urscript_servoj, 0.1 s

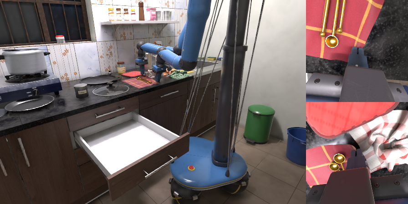R joints 8 18 84 -3 -101 31, 549 -292 840, 2 -5 -100, -64 -77 3, 2. L joints -52 7 94 -3 -84 14, 379 -144 819, 22 -20 -96, -61 -79 3, 2. Torso joints 698. Base. Camera 61 1174 1182, 25 -90 -37, -97 -25 -4
servoj([0.1378, 0.3215, 1.4706, -0.0496, -1.7611, 0.5476]) # right
rq_move(251) # right
servoj([-0.9010, 0.1292, 1.6369, -0.0482, -1.4690, 0.2477]) # left
rq_move(249) # left
set_torso([0.698])
set_base([0.000, 0.000, 0.0000])

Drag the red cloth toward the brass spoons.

servoj([0.1094, 0.3442, 1.4515, -0.0833, -1.7834, 0.5683]) # right
rq_move(255) # right
servoj([-0.8713, 0.1231, 1.6642, -0.0021, -1.4833, 0.2260]) # left
rq_move(255) # left
set_base([0.000, 0.000, 0.0003])
